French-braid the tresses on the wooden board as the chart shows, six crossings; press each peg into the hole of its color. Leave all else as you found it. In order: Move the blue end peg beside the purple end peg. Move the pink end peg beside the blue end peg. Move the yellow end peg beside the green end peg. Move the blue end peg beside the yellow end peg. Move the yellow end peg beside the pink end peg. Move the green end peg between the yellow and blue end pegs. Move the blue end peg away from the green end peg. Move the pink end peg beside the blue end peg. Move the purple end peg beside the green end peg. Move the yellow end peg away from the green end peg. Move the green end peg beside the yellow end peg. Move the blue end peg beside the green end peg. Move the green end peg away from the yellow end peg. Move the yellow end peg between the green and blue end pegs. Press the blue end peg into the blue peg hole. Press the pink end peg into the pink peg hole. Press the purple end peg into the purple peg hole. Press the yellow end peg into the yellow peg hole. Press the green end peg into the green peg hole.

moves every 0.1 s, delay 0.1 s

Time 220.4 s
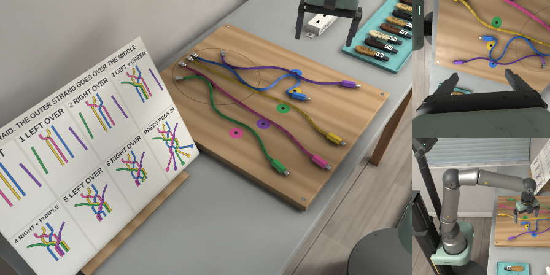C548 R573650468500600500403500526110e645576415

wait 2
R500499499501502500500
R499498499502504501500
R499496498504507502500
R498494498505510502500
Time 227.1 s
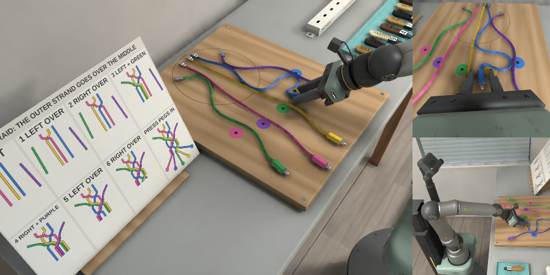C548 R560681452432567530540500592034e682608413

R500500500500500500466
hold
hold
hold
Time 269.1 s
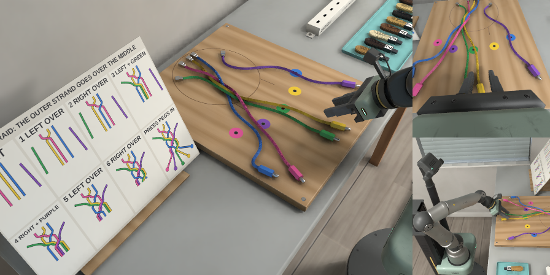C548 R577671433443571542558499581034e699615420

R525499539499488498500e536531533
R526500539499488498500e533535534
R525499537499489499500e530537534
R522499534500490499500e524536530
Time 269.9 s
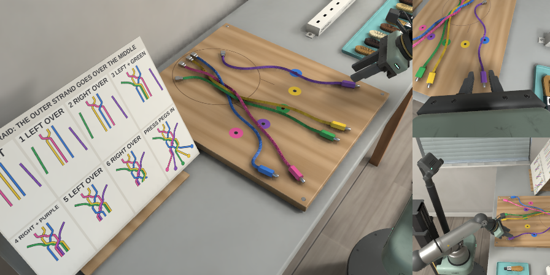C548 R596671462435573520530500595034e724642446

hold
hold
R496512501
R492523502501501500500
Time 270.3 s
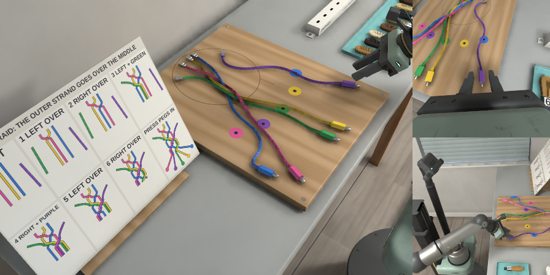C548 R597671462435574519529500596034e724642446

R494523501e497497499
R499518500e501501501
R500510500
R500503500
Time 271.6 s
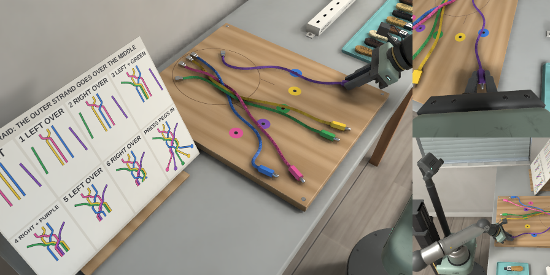C548 R594680463436574520530499595017e723641446

R497465488499504497500e489485493
R492460481499506497500e482476487
R487461474499509497500e477469479
R483466470499512498500e472466473
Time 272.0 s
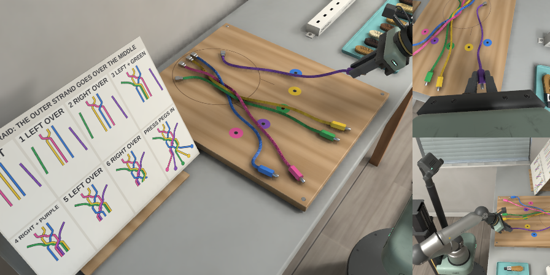C548 R592664456440576523537501593017e718635443

R478471467499514498500e468465470
R475474466499514499500e464467469
R472478466499515499500e460470467
R469482467499516499500e456473467
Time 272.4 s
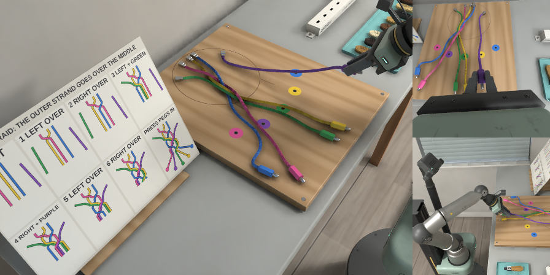C548 R582651442448578534556500583017e704620430

R465485468500516500500e452476467
R463488470500516500500e449480467
R462497470500516501500
R464507471501517501500
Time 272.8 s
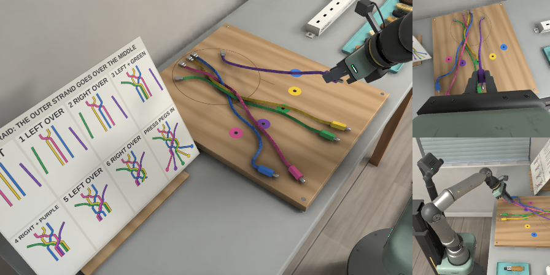C548 R566645428459579545575501566017e683609415

R472521473503514502500
R481535476504511503500
R491543483505506504500
R498547489505502503500
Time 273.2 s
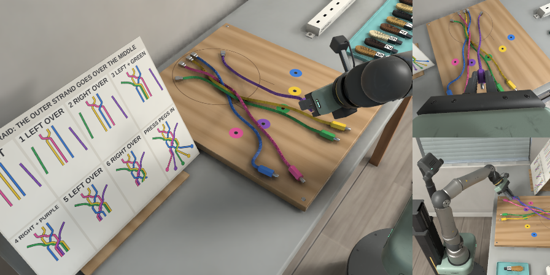C548 R555657416467575557587500550017e664606403

R503546494505500503500
R504542496505500503500
R503531499
R501520500500500500517
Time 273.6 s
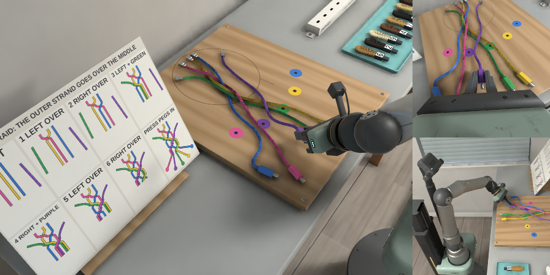C548 R556676414464569563587500549017e660606401

R500511500500500500500
hold
hold
hold
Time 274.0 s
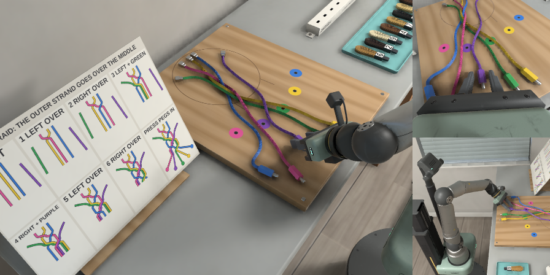C548 R556680414464569563587500549034e658606400

hold
R501488501
R504478502500498500500
R514480507499490499500
R523487512498482498500e548503531
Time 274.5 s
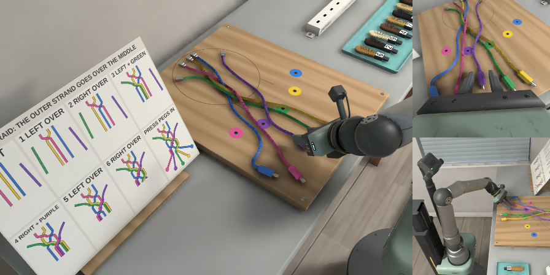C548 R557675414463569563587501550034e661606401

R531492516498477497500
R533497517498474497500
R535498518497474497500
R534498516497476497500e554529548
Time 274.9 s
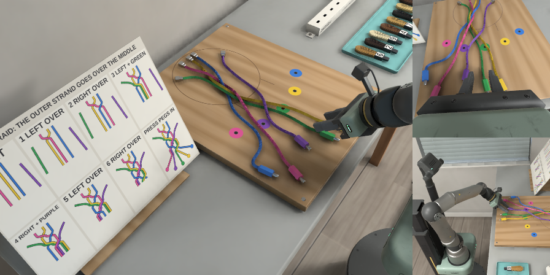C548 R570671421448572545565499576034e686610417

R527498512498481498500e540528543
R518500508499486498500e525523531
R509500504500493499500
R503500502
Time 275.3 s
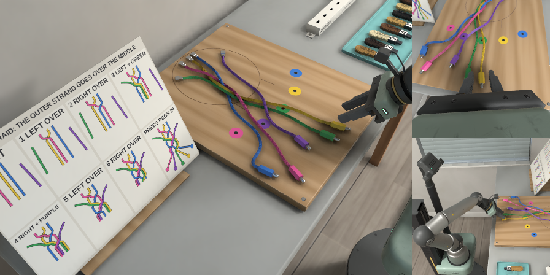C548 R582671426439575526539501592034e705622435

hold
hold
R497506499500502499500
R494513498500504499500
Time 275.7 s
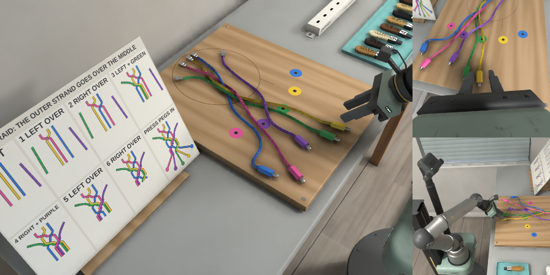C548 R582671426439575525538501592034e706623435

R493518498501504500500
R496518499
R498515499500501500500
R500511499e497498499
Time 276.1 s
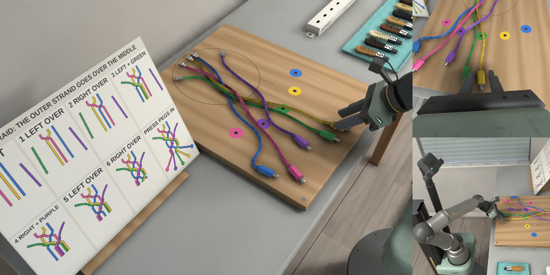C548 R580678426441575528542499591034e702619430

R500506500
hold
hold
R500500500500500500466
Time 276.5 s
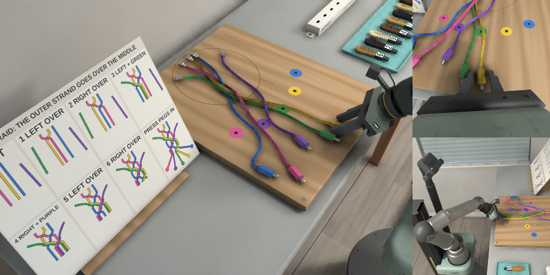C548 R580681426441575529543500590034e701618430

hold
hold
hold
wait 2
R501487501499500500500
